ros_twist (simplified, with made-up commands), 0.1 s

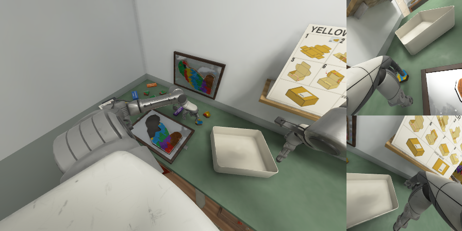R 562 -24 305, 0 0 -100, 100 0 0, 104, tips 9 -10 133, 25 112 135, 7 113 135, -11 113 131. L 569 428 57, 0 0 -100, -69 72 0, 42, tips 12 -11 134, 16 -91 135, 6 -47 80, -11 -43 71. Base. Head 50 47. Camera 107 63 719, 44 52 -73, 77 -64 0

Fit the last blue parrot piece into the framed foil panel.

right_twist: {linear: {x: 0.000, y: 0.000, z: 0.000}, angular: {x: 0.00, y: 0.00, z: 0.00}}
right_gripper: {position: 0.104}
right_thumb: {thumb_x: 0.000, thumb_y: 0.000, thumb_z: 0.000}
right_index: {index_x: 0.000, index_y: 0.000, index_z: 0.000}
right_middle: {middle_x: 0.000, middle_y: 0.000, middle_z: 0.000}
right_ring: {ring_x: 0.000, ring_y: 0.000, ring_z: 0.000}
left_twist: {linear: {x: 0.152, y: -0.100, z: -0.024}, angular: {x: -0.02, y: -0.01, z: -0.77}}
left_gripper: {position: 0.040}
left_thumb: {thumb_x: 0.003, thumb_y: -0.057, thumb_z: 0.001}
left_index: {index_x: 0.000, index_y: 0.061, index_z: 0.000}
left_middle: {middle_x: 0.000, middle_y: 0.000, middle_z: -0.023}
left_ring: {ring_x: 0.000, ring_y: 0.000, ring_z: -0.023}
cmd_vel: {linear: {x: 0.000, y: 0.000}, angular: {z: 0.00}}
head: {pan: 0.00, tilt: 0.00}
